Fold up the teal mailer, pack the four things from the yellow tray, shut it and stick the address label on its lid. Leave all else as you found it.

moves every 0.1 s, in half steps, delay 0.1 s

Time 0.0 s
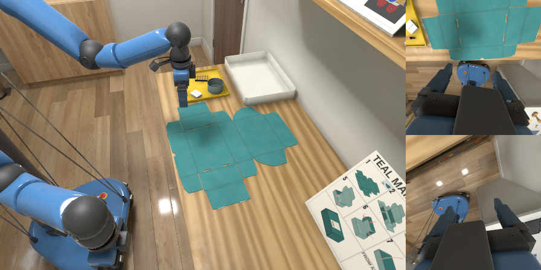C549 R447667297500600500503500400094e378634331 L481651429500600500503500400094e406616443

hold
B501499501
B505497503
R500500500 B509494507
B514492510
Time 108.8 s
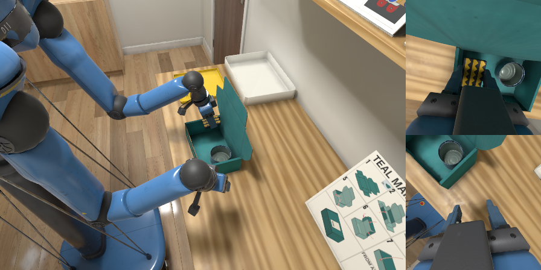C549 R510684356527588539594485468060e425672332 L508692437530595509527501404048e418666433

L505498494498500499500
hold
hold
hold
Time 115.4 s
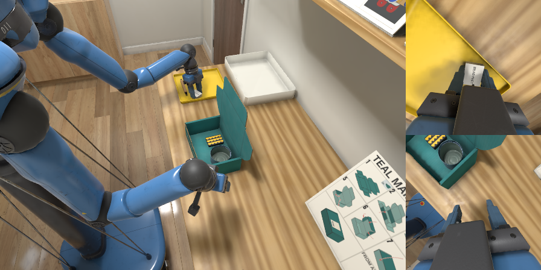C549 R510683356527588539594485468060e425672332 L490715508514598487431500427040e420659465

hold
L500500500500500500494
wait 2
L500468500502500497500
L500438497505500494500
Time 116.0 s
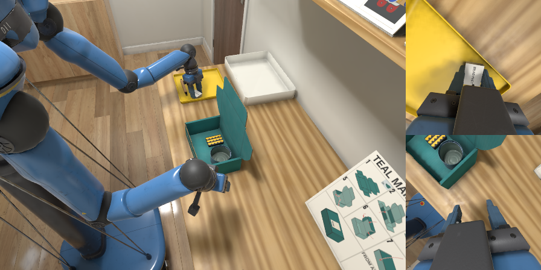C549 R510684356527588539594485468060e425672332 L490714508514598487431500427039e420659465

L498424489507498487500
L498428476509494484500
L496448448505484489500
L493472421499474494500
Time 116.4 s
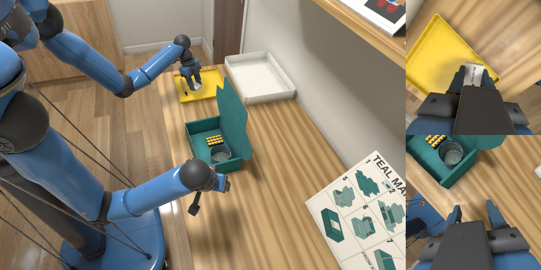C549 R510683356527588539594485468060e425672332 L490698504524597494435512425039e416662461

L491484407495468496500
L491488403494468498500
L491490403494468498500
L491490403494468498500
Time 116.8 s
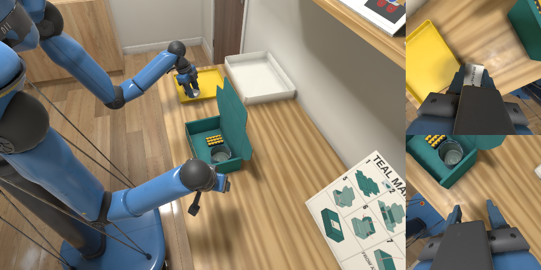C549 R510684356527588539594485468060e425672331 L488695484527596498455511412039e408668450

L493488404494470498500
L495490405495470496500
L500492411495468496500
L507494416494466498500
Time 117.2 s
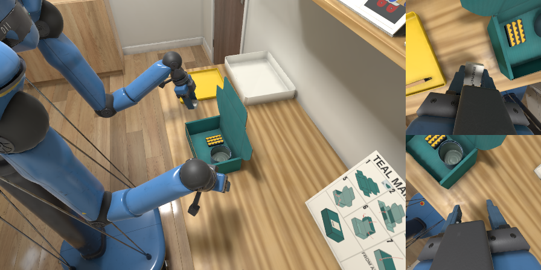C549 R510683356527588539594485468060e425672332 L487692462530595502478509403039e401671441

L513496421494466498500
L518500424492466497500
L521500426492466497500
L521498426494466498500
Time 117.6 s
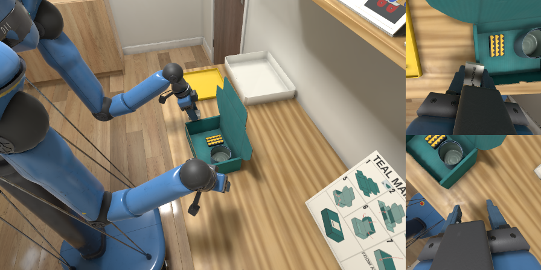C549 R510683356527588539594485468060e425672332 L490692445530595505504504400039e400671437

L520498428494468498500
L520500435494470498500
L512500459496480499500
L505498484
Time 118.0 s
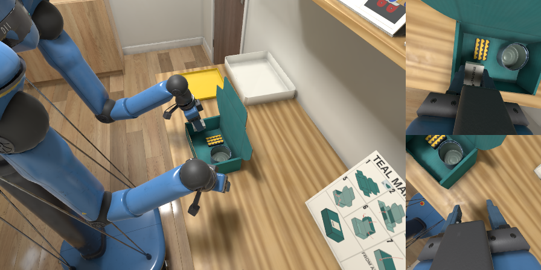C549 R510683356527588539594485468060e425672332 L494692431530595509526501403039e405670433

hold
hold
hold
hold
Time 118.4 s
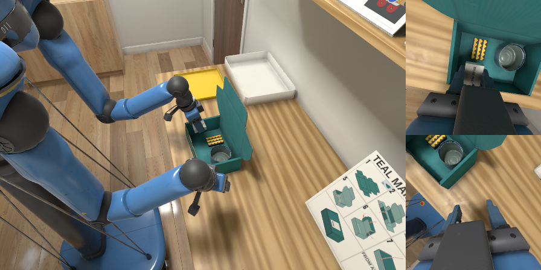C549 R510683356527588539594485468060e425672332 L495692429530595509529500404039e406670432

L499540502499500509500
L499582502497500515500
L499592502495500514500
L499582502496500512500
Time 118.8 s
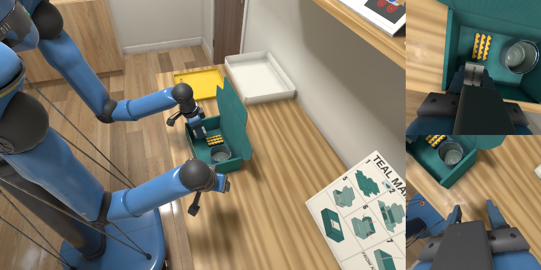C549 R510683356527588539594485468060e425672331 L495703429523597507529500404039e406670432

L499556502497500508500
L500532500
L498516499
L498508499500500500511
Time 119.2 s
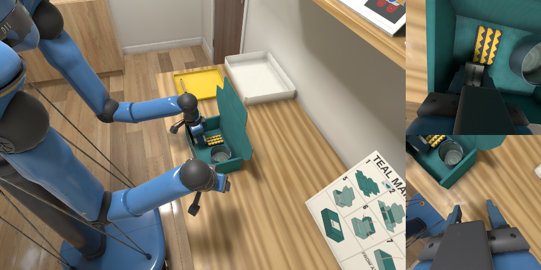C549 R510683356527588539594485468060e425672332 L495715430518598505529500404039e406670433

hold
hold
hold
hold
